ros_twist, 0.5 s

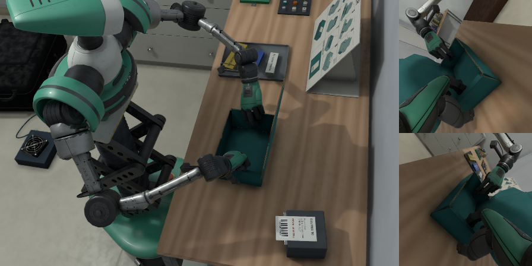R 513 -127 51, 34 0 -94, 0 100 0, 31, tips 15 24 125, 24 70 126, 6 70 125, -10 40 67, -22 39 59. L 515 124 51, 33 3 -94, -1 100 3, 32, tips 15 -24 124, 24 -71 126, 6 -70 125, -11 -41 74, -22 -39 60. Base. Camera 744 -859 1290, -26 56 -79, 95 29 -11

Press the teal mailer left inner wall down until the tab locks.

right_twist: {linear: {x: 0.000, y: 0.000, z: 0.000}, angular: {x: 0.00, y: 0.00, z: 0.00}}
right_gripper: {position: 0.031}
right_thumb: {thumb_x: 0.000, thumb_y: 0.000, thumb_z: 0.000}
right_index: {index_x: 0.000, index_y: 0.000, index_z: 0.000}
right_middle: {middle_x: 0.000, middle_y: 0.000, middle_z: 0.000}
right_ring: {ring_x: 0.000, ring_y: 0.000, ring_z: 0.000}
right_little: {little_x: 0.000, little_y: 0.000, little_z: 0.000}
left_twist: {linear: {x: 0.002, y: -0.009, z: 0.001}, angular: {x: -0.08, y: -0.01, z: 0.00}}
left_gripper: {position: 0.025}
left_thumb: {thumb_x: 0.000, thumb_y: -0.011, thumb_z: 0.000}
left_index: {index_x: 0.002, index_y: -0.003, index_z: 0.001}
left_middle: {middle_x: 0.000, middle_y: 0.000, middle_z: 0.000}
left_ring: {ring_x: 0.002, ring_y: 0.000, ring_z: -0.005}
left_little: {little_x: 0.000, little_y: 0.000, little_z: 0.000}
cmd_vel: {linear: {x: 0.000, y: 0.000}, angular: {z: 0.000}}
